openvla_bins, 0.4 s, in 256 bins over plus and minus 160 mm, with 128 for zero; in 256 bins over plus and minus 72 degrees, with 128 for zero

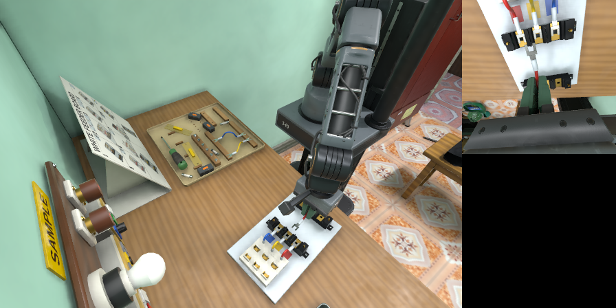R 206 146 668, 0 69 72, -67 -54 51, 5. Base. Camera 1484, 0 -70 -72

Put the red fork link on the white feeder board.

134 146 133 128 128 128 11 128 128 128
